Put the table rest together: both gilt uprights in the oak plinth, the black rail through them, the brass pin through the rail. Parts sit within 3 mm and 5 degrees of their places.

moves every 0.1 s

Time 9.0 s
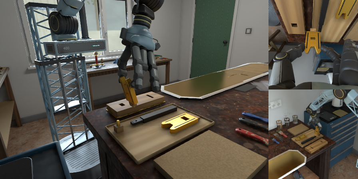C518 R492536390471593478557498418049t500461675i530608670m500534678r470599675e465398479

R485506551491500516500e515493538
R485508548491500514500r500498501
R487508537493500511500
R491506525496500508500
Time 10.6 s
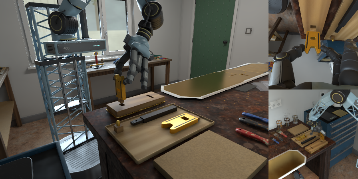C518 R486540410453582467557500418049t500461675i530608670m500534678r470597676e475398498

R501505501
R501505501
R501505501
R501505501
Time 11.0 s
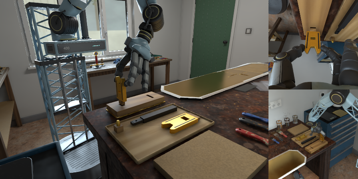C518 R486542411453582467557500418049t500461675i530608670m500534678r470597676e476400498

R500505501
R500505500
R500505500
R500505500
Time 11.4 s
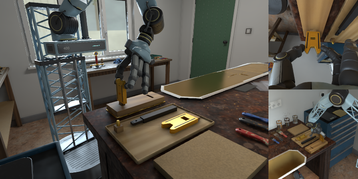C518 R486544411453582467557500418049t500461675i530608670m500534678r470597676e477401497

R499505500
R499505500
R500505500
R500504500
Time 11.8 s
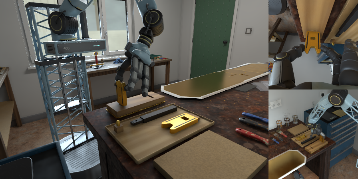C518 R486547411453582467557500418049t500461675i530608670m500534678r470597676e478402497

R500502500
hold
hold
R500500500t500513498m500480495
R500501500t500501500m500498500
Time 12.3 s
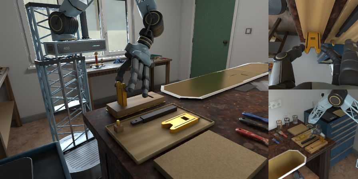C518 R486547411453582467557500418050t500460676i530608670m500534678r470597676e478403497

Rt500499500m500501500
hold
Rt500499500
Rm500501500
Rt500496500m500504500
Rt500491500i500508494m500511500r500513492
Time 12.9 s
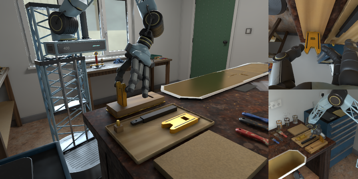C518 R486548411453582467557500418058t500457676i530608670m500538678r470597676e479403497

Rt500490500r500520488
R502499502t500499500i500508494m500502500r500520487
R512494508i500509492m500499500r500515489
R523489512501500499500t500504500i500509493r500506495
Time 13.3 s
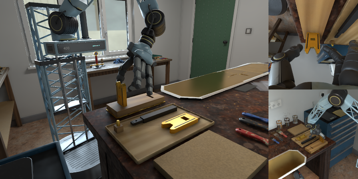C518 R490546413453582467557500418067t500453676i530619662m500543678r470618663e479403498

R534491505503500496500t500503500m500499500
R538498490505501492500r500505496
R534507472508501489500r500505496
R529513460509500487500i500501499
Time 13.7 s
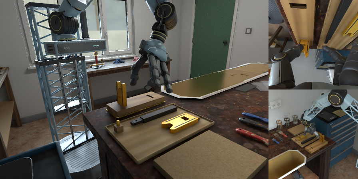C518 R505546407463589474557500418065t500455676i530624658m500543678r470623658e477404491

R526515455509500485500r500502498
R526516454509501484500r500502498
R526517454509501484500
R525517454509501485500r500503497
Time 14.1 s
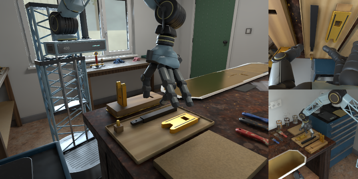C518 R517553388482598487556499417065t500455676i530624657m500543678r470622659e470413468

R524516455509500485500
R522515459508500486500
R516512468506501489500
R511508480504501492500
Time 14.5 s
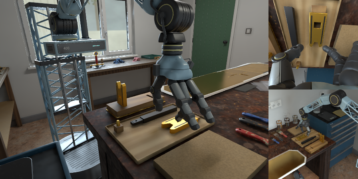C518 R525559373498600497555499416065t500455676i530625657m500543678r470622659e463427450

R505503491
R501501497
hold
hold
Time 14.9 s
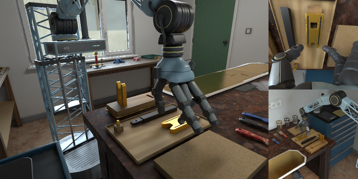C518 R526560371501600498554498416065t500455676i530625657m500543678r470622659e461429447

hold
hold
R500507500
R500514499
R500519499
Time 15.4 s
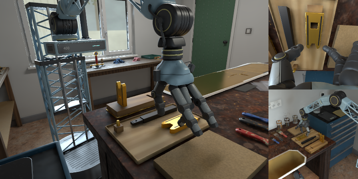C518 R526563371501600498554498416065t500455676i530625657m500543678r470622659e461431446

R500518500
R500513500
R500509500
hold
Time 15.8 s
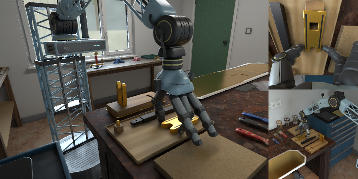C518 R526569371501600498554498416065t500455676i530625657m500543678r470622659e462435445

hold
hold
Rt500503500m500496500r500503497
Rt500505500m500495500
Rm500495500
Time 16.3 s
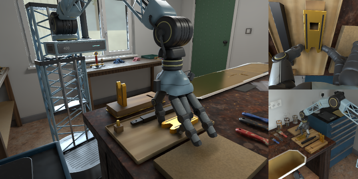C518 R526569371501600498554498416060t500457676i530625657m500540678r470622660e462435445

R500501500t500505500m500495500r500503497
Rt500505500m500495500
Rt500505500m500495500
Rt500505500m500499500
Rt500503500i500499501m500496499r500503497
Rt500505499i500493506m500491498r500499500
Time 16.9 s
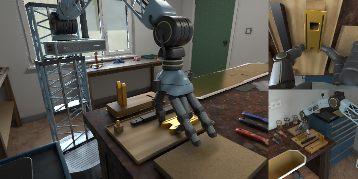C518 R526569371501600498554498416053t500459676i530624657m500536678r470621660e462435445

Rr500495504
Rt500506499i500492506r500494505
Ri500492506r500496503
Ri500492506r500498502
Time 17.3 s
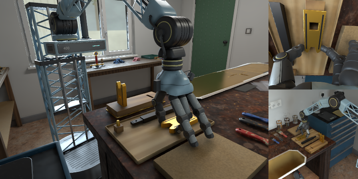C518 R526569371501600498554498416052t500459676i530616664m500534678r470613667e462435445

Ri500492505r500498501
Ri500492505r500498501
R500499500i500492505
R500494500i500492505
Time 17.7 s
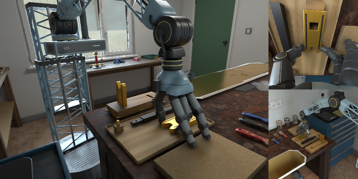C518 R526569371501600498554498416052t500459676i530607670m500534678r470607671e462435445

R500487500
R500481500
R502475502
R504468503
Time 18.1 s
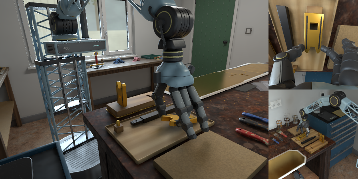C518 R526563371501600498554498416052t500460676i530600674m500535678r470605672e461430447

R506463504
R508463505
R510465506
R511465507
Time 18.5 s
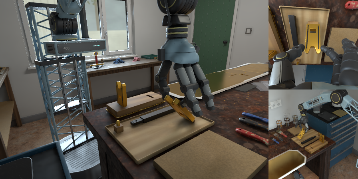C518 R530546373501600497554497416052t500460676i530600674m500535678r470605672e461422451

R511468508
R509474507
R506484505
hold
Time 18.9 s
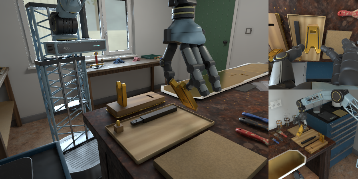C518 R533535376501600497554497416052t500460676i530600674m500535678r470605672e461417454

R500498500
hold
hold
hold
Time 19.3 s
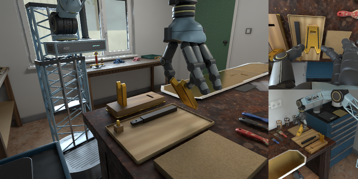C518 R534534376501600498554498416052t500460676i530600674m500535678r470605672e461417454

R496495512498499503500t500512498i500501499m500484496r500507495
R491490526495499507500t500519495i500502499m500473491
R488486538493499509500t500524493i500499500m500466488r500505496
R487487541492500511500i500497501r500503498
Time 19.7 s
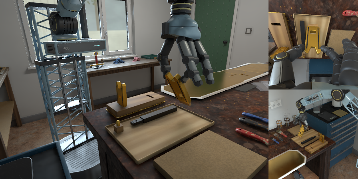C518 R531531386493599492555497417050t500461676i530601674m500534678r470606671e463409464

R486490541492500512500m500465488
R487492543492499512500i500496502r500503498
R486495544492499513500
R486498544492499513500
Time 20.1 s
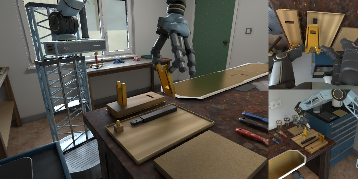C518 R525528403477595480556497418049t500462675i530596676m500534678r470606672e468400483

R487502544492499513500
R487505544492499513500
R487508544491499513500
R488510541492500512500
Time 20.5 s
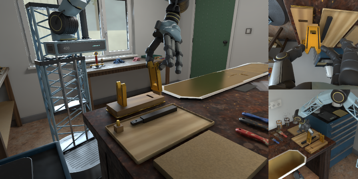C518 R519529421461587469558497419049t500462675i530595676m500534678r470606672e475398500

R490509533494500510500
R493507522496500507500
R496504511498500504500
hold
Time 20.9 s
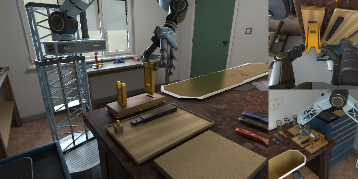C518 R516532432453580464558498419049t500462675i530595676m500534678r470606672e480400509

hold
hold
hold
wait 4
R500501501
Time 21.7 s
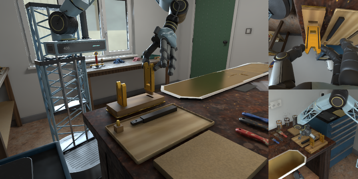C518 R516532432452580464558498419049t500462675i530595676m500534678r470606672e480400509

R500503501
R501504501
R501504501
R501505501
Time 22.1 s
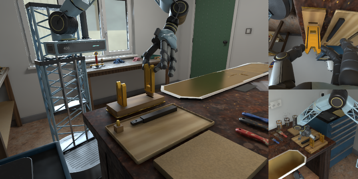C518 R516534432452580464558498419049t500462675i530595676m500534678r470606672e481401509

R500505500
R500505500
R500504500
R500504500
